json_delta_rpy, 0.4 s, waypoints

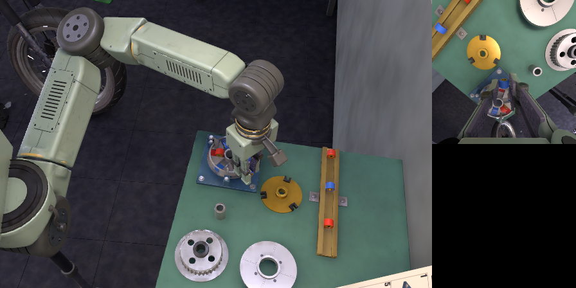R 645 74 956, 0 0 -100, -89 -45 0, 19. Base. Camera 509 -369 1694, 9 57 -82, 99 -17 -1

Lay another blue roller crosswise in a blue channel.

{"arm": {"position": {"x": -43.7, "y": 50.3, "z": -5.5}, "rotation": {"roll": 0.0, "pitch": 0.1, "yaw": 11.2}, "grip": 0.12}, "base": {"forward": -0.1, "left": 0.1, "turn_left": 0.0}}
